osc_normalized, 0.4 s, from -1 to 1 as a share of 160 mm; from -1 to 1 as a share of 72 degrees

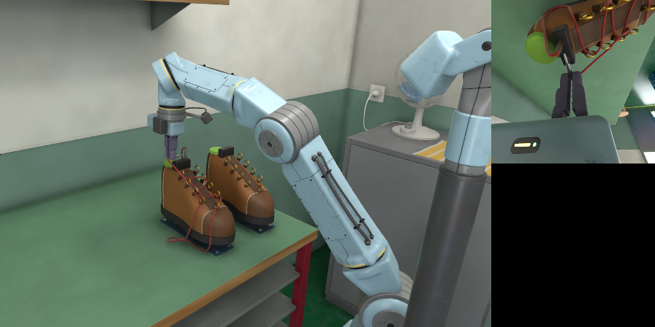R 597 140 215, 1 3 -100, -100 2 -1, 4. Base. Camera -193 708 563, 64 -68 -36, -71 -70 5

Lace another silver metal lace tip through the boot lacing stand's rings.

[-0.109, -0.145, 0.201, 0.096, -0.056, -0.437, 1.00, 0.000, 0.000, 0.000]
